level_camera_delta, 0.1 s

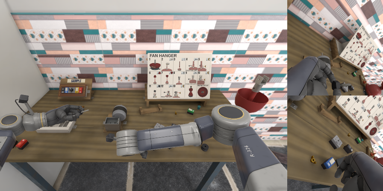R 22 549 325, 20 98 -8, 37 0 93, 7, tips 18 31 106, 18 63 108, 6 44 74, -10 40 66, -21 39 59. L -271 409 422, 99 12 -7, -4 -24 -97, 5, tips 19 -32 107, 18 -60 108, 6 -45 63, -10 -43 56, -22 -42 51. Base. Head 0 36. Camera 1377, 0 59 81, 100 0 0

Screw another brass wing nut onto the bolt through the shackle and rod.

R476515540498494475500t500500500i500500500m500500500r500500500l500500500 L500499500500500500495t501484492i504518488m500500500r500500500l500500500
